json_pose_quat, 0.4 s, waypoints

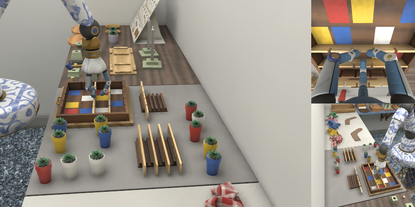R 422 183 57, 4 0 -100, 51 86 2, 22, tips 0 -19 145, 17 9 145, -17 10 146. Base. Camera 474 -1111 639, 12 89 -44, 99 -13 2
{"arm": {"position": [0.422, 0.183, 0.057], "rotation": [0.021, 0.264, 0.964, 0.006], "gripper": 0.022, "thumb": [0.000, -0.019, 0.145], "index": [0.017, 0.009, 0.145], "middle": [-0.017, 0.010, 0.146]}, "base": [0.000, 0.000, 0.000]}

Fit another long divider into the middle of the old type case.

{"arm": {"position": [0.423, 0.183, 0.044], "rotation": [0.022, 0.264, 0.964, 0.007], "gripper": 0.002, "thumb": [0.000, -0.012, 0.143], "index": [0.006, 0.004, 0.141], "middle": [-0.007, 0.004, 0.141]}}
